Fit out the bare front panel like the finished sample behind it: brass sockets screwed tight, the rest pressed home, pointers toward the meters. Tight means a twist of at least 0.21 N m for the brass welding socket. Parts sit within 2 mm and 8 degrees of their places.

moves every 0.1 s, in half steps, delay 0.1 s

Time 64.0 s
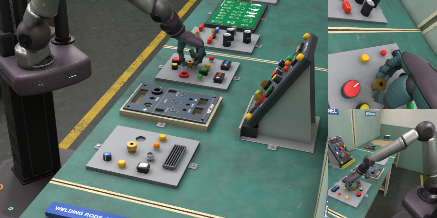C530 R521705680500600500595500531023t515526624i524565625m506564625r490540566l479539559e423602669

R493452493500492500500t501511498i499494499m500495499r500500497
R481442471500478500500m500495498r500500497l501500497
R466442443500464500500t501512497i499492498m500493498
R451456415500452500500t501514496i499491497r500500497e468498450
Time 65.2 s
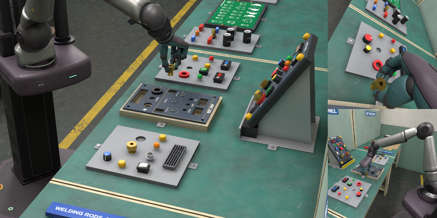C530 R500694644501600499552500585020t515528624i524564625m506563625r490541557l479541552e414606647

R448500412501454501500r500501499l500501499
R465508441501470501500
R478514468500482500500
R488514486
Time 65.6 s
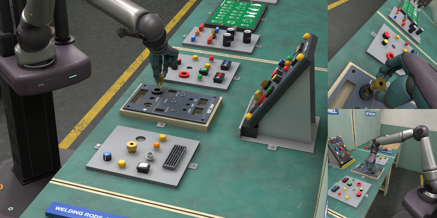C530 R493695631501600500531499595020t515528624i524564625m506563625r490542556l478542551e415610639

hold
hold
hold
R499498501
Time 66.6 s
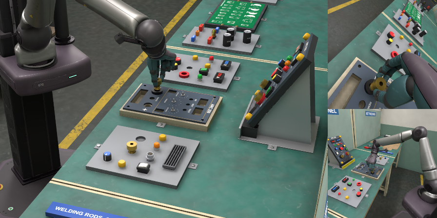C530 R492697629501600502529498596020t515528624i524564625m506563625r490542556l478542551e415611638

R497506500
R497508500
R497510500
R497510500
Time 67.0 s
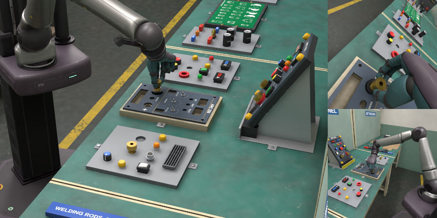C530 R492698629502600503529497596020t515528624i524564625m506563625r490542556l478542551e415612637

hold
hold
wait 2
R497504500t501520494i499489497m499491497r500501500
R497510500t501521493m499490496
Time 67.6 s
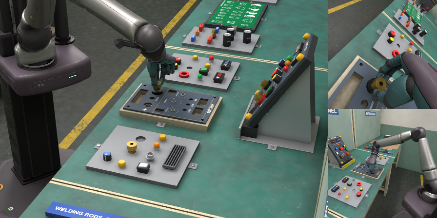C530 R492699629502600503529497596020t515528624i524564625m506563625r490542556l478542551e416612637

R497514500i498489496
R497514500500504500500
R497508500500524500500
R497502500500548500500
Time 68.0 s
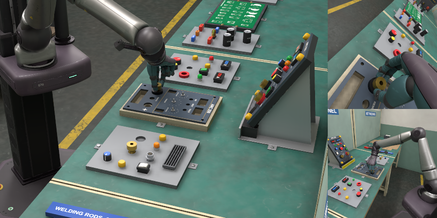C530 R492702629501600503530497595019t515530624i524564625m505563625r490543556l478542551e416613636

R497502500499582499500e459456549
R497502500499610499500
R496502502499628499500
R497502500500636500500
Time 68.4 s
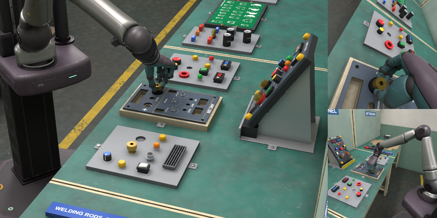C530 R492702630502600501567497574019t514529624i524564625m505563625r490543556l478542551e408605646

R497502500501638499500
R497502500501636499500
R496500502500616497500
R496500502499594499500
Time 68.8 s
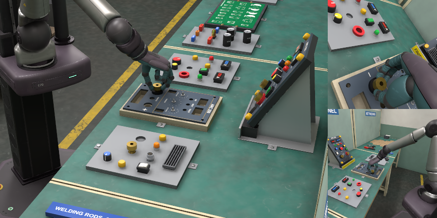C530 R492702630502600500600498509019t514529624i524563625m505562625r490543556l478542551e403598661

R496502502499576499500
R497502500499568499500
R499502501499562499500
R499500501499558499500e528498569
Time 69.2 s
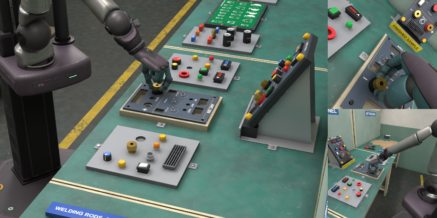C530 R492702630502600499596498471019t514529624i524564625m505563625r490543556l478542551e404596670

R499500501499554499500
R499502501499554499500
R499502501499552499500e537510571
R499500501500558500500t504521494i498488497
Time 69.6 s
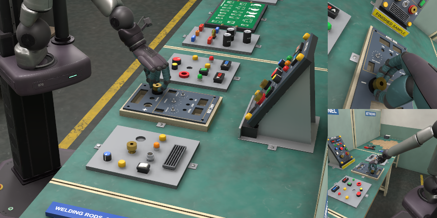C530 R492702630502600498582497443019t514529624i524563625m505563625r490543556l478542551e408596681

R499502501500570500500e549522582
R500500500500584500500
R500500500497598500500e573544597
R500500500497614500500
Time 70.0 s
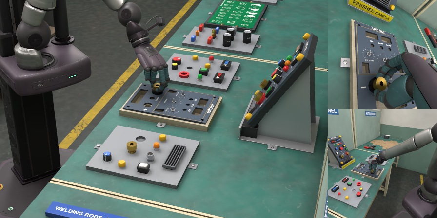C530 R492702630501600499552498415019t514529624i524563625m505563625r490543556l478542551e418600697

R500500500497628500500
R500500500497636500500
R501500501497638500500
R501500501499638501500
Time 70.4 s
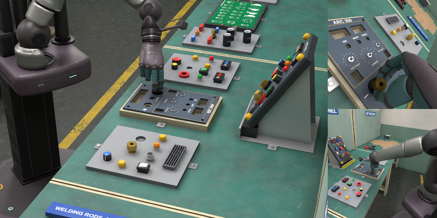C530 R492702630500600498496498400019t514528624i524562625m505562625r490543556l478542551e429608707

R501500501500640500500
R501502501500640500500
R501502501500630500500
R501502501501612501500t506522493
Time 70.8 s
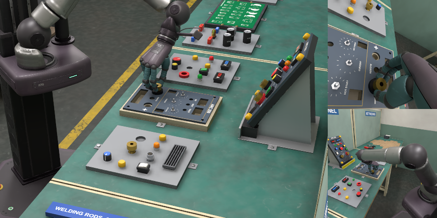C530 R492702630498600498422498438019t513528624i524563625m505563625r490543556l478542551e451626705

R501500501501584501500
R500500500501552501500
hold
hold
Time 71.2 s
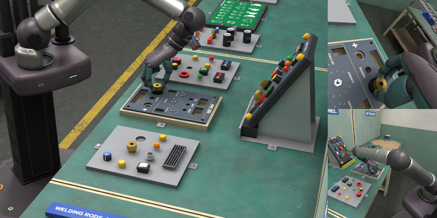C530 R492702630497600499403497477019t514529624i524563626m505563625r490543556l478542551e457632698

hold
hold
R499498499501500496500t504517495i498490497m500492497
R497496500501496493500t501506499i499496499m500497499
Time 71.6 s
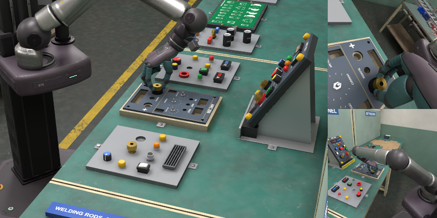C530 R492702630497600500402497479019t514529624i524563626m505563625r490543556l478542551e457632697

R497496500501476493500t500499500i500501500m500501500
R497496500500452494500t500497500i500503500m500503500
R497498500500418497500t500496500i500505500m500505500
R497498500500390500500t501494500i500507500m500506500r500498503l500499501
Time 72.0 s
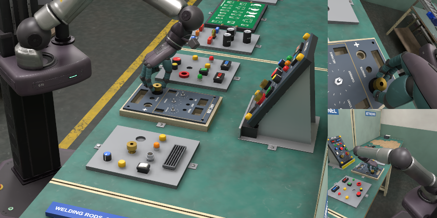C530 R492702629501600500409501459026t514526624i523567626m505567625r490543556l478542551e453627701

R496498502499374501500t501497500i500505500m501505500r500498506l500498505
R497498503499366501500i500502500r500498506l500498504
R497498503497362500500m501501500r500500503l501499506
R497498503497360500500r500500502
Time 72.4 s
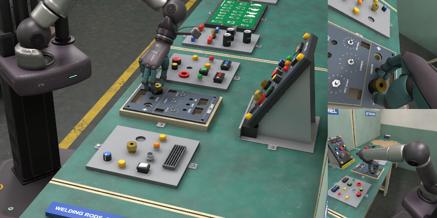C530 R492702629500600500457500410034t515523624i524571626m506571625r490540562l478540555e438615707

R497500503499360499500r500500502l501500504
R499500504500362500500l500500502
R499500504500374500500r500500502
R499500504499388499500r500500502
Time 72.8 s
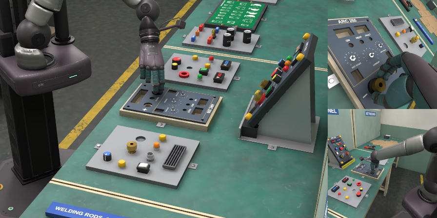C530 R492702629499600501529501404034t515523624i524571626m506571625r490540564l479539559e421602699

R497498503499402499500
R499496501499414499500
R497494500499424499500e449480421
R499494499498430496500
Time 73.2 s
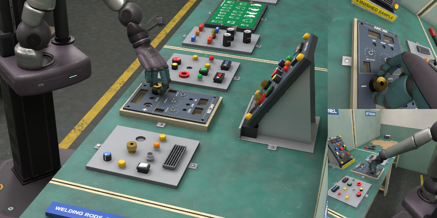C530 R492702630499600501572501431033t515523624i524571626m506571625r490540566l479539559e411597684

R499496499500432497500e464492430
R497496497499434499500
R499496499499432499500
R499494499499432499500
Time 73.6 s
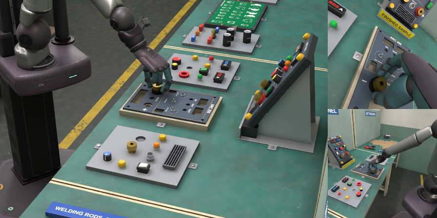C530 R492702630499600500592501461033t515523624i524571626m506571625r490540566l479539559e406596673

R499496499500432497500
R500496500500416497500e496512432
R500496500501396499500
R500496500500376497500
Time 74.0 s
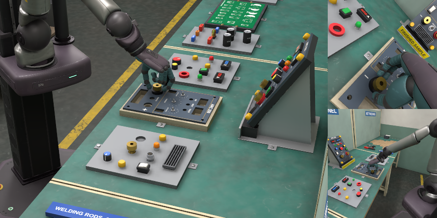C530 R492702630499600500600501504033t515523624i524571626m506571625r490540566l479539559e405598663

R499496499500366497500
R496498499501362499500
R496498499501362499500t500502500i500496500m500498500
R494500497501376501500t500505500i500494500m500495500
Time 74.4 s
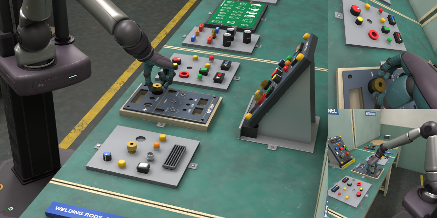C530 R493701630500600499578500563033t515523624i524571626m506571625r490540566l479539559e408602651

R494500497501394501500i500493500
R494502497501426501500t500504500i500493500m500495500
R496502499t500499500m500495500
R496502499500498500500i500498499m500495500
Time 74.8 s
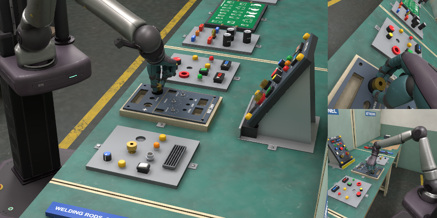C530 R492702630500600500531500595023t515527625i524565627m506565625r490540566l479539559e417612639

R497500500500534500500t500501500i500496499m500499500
R496500499499572501500t501511498i499491498m500496498r500500499l500500499e468462542
R496500499499604501500t501519495i498487497m499493497r500500497l500500497
R496498499499624499500t503523492i497485495m499490495l501500497
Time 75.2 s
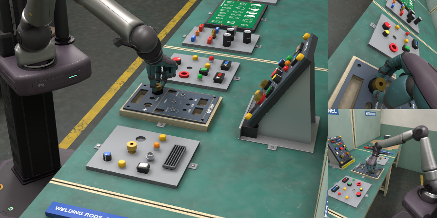C530 R492702630500600500557500582020t514528624i524563626m506563625r490540565l479539558e413607644

R496498499499634499500t503518495i498488496m500492497r500500497
R496498499499636499500t503516496i498490497m500494498r500500497l501501498
R496500499499636499500l500500498
R496498499499622499500t503519494i498489496m500493497r500500497l500500498
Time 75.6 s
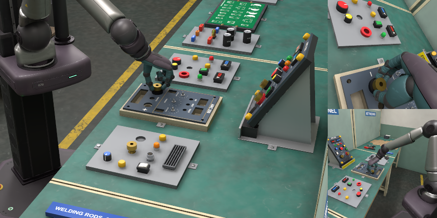C530 R492702630499600500598501522020t514528624i524562626m506563625r491540561l479540555e405599658

R496498499500602497500t504521493i497487495m500492496l500500498
R496500499500584497500t504522493i497486495m500491496r499501497l500501498
R497498500499572499500t504521493l500501498
R497498500499568499500l500501498
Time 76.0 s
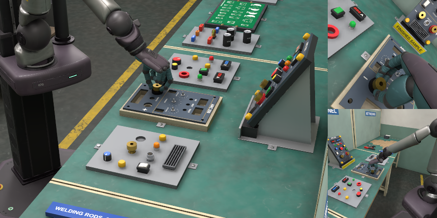C530 R492702629500600500596500471019t515528624i524563626m506563625r490541558l479541553e405596670

R499498501499566499500t503521493r500501498e524500570
R499498501500566500500l500501499
R499498501500564500500r500501499e531506569
R497498500500568500500e537510568
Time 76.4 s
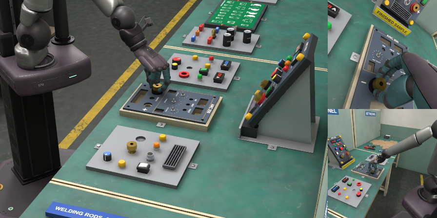C530 R492702630500600501579501439019t515528624i524563626m506563625r490542556l478542551e409596681

R497498500499576499500
R497498500499584499500
R499498499497596500500
R499498499499610501500e580546584
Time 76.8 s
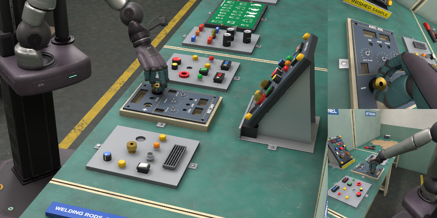C530 R492702630500600501552501415019t515528624i524563626m506563625r490542556l478542551e414598690

R500498500499624501500
R499498501497634500500
R499498501497638500500
R499498501500640500500
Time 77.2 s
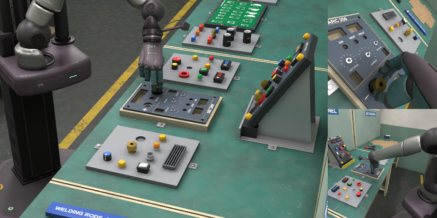C530 R492702629500600500479500402019t515527624i524562626m506562624r490542556l478542551e432609705

R499498501501640499500
R499498501503638500500
R500498503503632500500t505523492m499493497r500501500
R501498501503614500500
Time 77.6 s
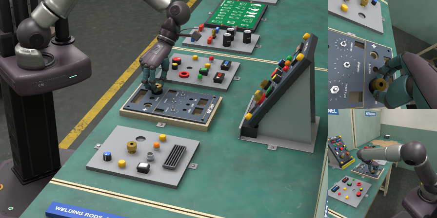C530 R492702630501600499423500436019t514528624i524562626m506562625r490542556l478542551e445619704

R500498500503588500500
R500498500503554500500
hold
hold
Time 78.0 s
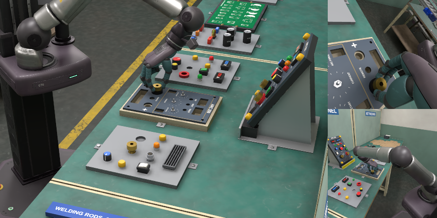C530 R492702630500600499403500478019t514528624i524562626m505563625r490543556l478542551e455628697

hold
hold
R497496500t504518495i498488496
R497494500501496499500t502508498i499495498m500497499
R497494500501478499500t500499500i500501500m500501500
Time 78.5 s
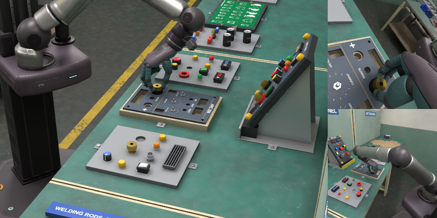C530 R492702630500600499402500479020t514528624i524563626m505563625r490543556l478542551e455628696

R499496499500452500500t500498500i500503500m500503500
R497496500500418500500t500496500i500504500m500505500
R499498501500390500500t500494500i500508500m500507500r500499502l501498502
R497498503500374500500t500495500i499506500m501505500r500498506l501497503
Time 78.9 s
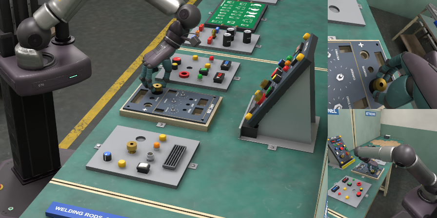C530 R492702629501600500412500453027t514525624i524566626m505567625r490543556l478542551e452625699

R497498503499366501500t501499500r500499505l501498506
R497500503499362501500r500499503l500499505
R497500503499360501500r500500502
R497500503499360501500i500499499r500500502l500500502
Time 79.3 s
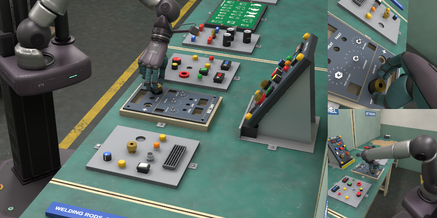C530 R492701629500600500466500406034t515522624i523571626m506571625r490541562l479539557e437613705

R499500504500364500500r500500502l500500502
R499500504499374499500r500500502
R497500503499386499500r500500502
R497500503499398499500
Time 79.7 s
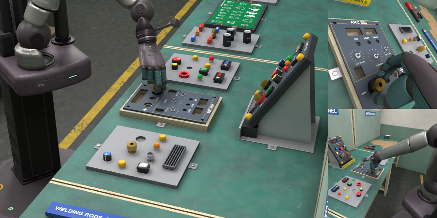C530 R492702629499600501537501407033t515523624i523570625m506571625r490541564l478539559e420601697

R499498501499412499500r500499501
R497496500500424497500r500499501e453482425
R499494499500430497500
R497494497499434499500e466494434
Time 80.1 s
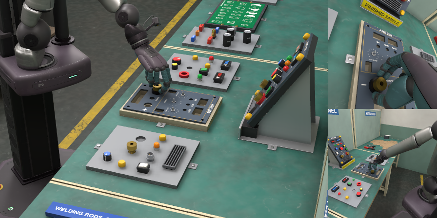C530 R492702630499600501579501439033t515523624i523570625m506571625r490540566l478539559e409596681

R497496497499434499500
R499496499499432499500
R499496499500432497500e479504433
R500496500500430497500
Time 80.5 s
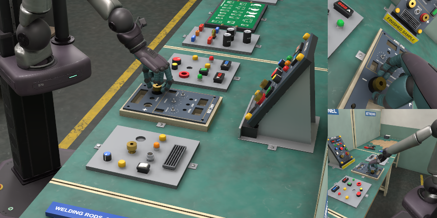C530 R492702630499600500594501466033t515523624i523570625m506571625r490540566l478539559e405596672

R499496501500414497500
R499496501501394499500
R499496499501376499500
R499496499501366499500
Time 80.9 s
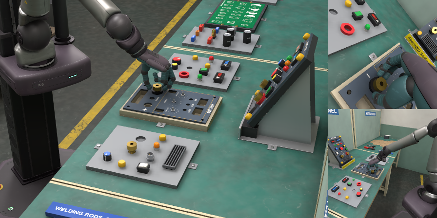C530 R492702630499600500597501522033t515523624i523570625m506571625r490540566l478539559e405599657

R499498499501362499500
R496498499501362499500t500503500i500498500m500497500
R494500497500376500500t500504500i500497500m500495500
R494500497500398500500t500504500i500497500
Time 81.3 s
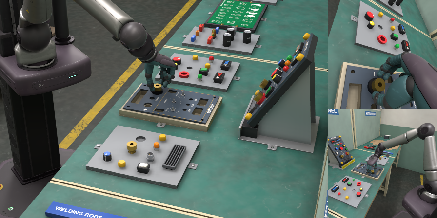C530 R493701630500600500563500577030t515524624i523569625m506570625r490540566l478539559e409605645

R496500499500430500500t500504500i500497500m500495500
Ri500497500m500495500
R497500500500502500500t500501500i500496500m500495500
R497500500500538500500t500502500i500501500m500499500
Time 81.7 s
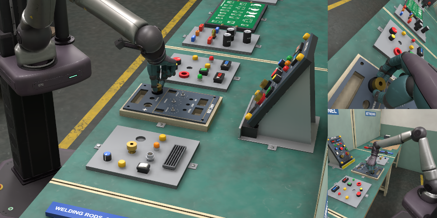C530 R492702630501600500531500595023t516527624i523566625m506564626r490540566l478539559e415612637

R496500499500576500500t500511497i500497499m500496498r500501498l501500499e467462543
R496500499500604500500t502520494i499493498m500492496r500500497l501500497
R496500502500624500500t503522493i499490497m499490495
R496500502500634500500r500500497l501500497
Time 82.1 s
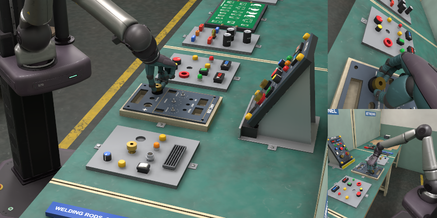C530 R492702629500600500572500570020t514529624i524565625m506563625r490540563l479539557e409605645

R496498502501638499500t504522493i499490497m499490496r500500497l501501498
R496498502500638497500r500500497l500501498
R496498502500622497500t505522493r500500497l500500498
R497498503499602499500l500500498
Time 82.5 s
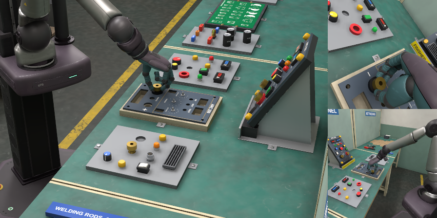C530 R492702629499600500599501512019t514529624i524564625m505563624r490540560l479540555e404599657

R499498501499582499500r500501497l500501498
R499498501499574499500
R499498501500568497500
R500498503500566497500t505521493i498490497r499501499l500501499e527498570
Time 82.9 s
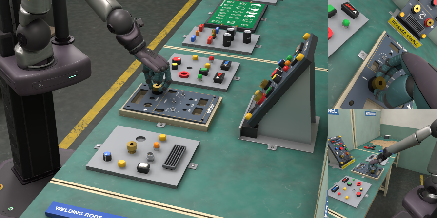C530 R492702629499600500592501461019t514530624i524565625m505562624r491541557l479541552e405596673

R500498503499566499500e528502569
R500498503499564499500
R501498501499570499500r500501499e538510570
R501498501499578499500
